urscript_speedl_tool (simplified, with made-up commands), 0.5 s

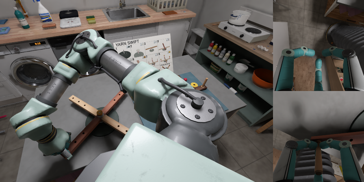R -291 567 188, 0 100 0, 93 -1 38, 7, tips 0 -12 132, 10 6 131, -11 5 131. L -466 340 -182, 0 100 0, 47 0 88, 22, tips 0 19 133, 17 -10 133, -16 -9 133. Base. Head -61 47. Camera 635, 0 73 68, 100 0 0

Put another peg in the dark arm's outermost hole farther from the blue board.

right: speedl(in_tool([0.000, 0.000, 0.000, 0.00, 0.00, 0.00]), a=5)
right: rq_move(232)
right: set_thumb([0.000, -0.021, 0.008])
right: set_index([0.029, 0.017, 0.018])
right: set_middle([-0.031, 0.014, 0.019])
left: speedl(in_tool([0.000, 0.000, 0.000, 0.00, 0.00, 0.00]), a=5)
left: rq_move(215)
left: set_thumb([0.000, 0.000, 0.000])
left: set_index([0.000, 0.000, 0.000])
left: set_middle([0.000, 0.000, 0.000])
set_base([0.000, 0.000, 0.000])
set_head([0.00, 0.00])
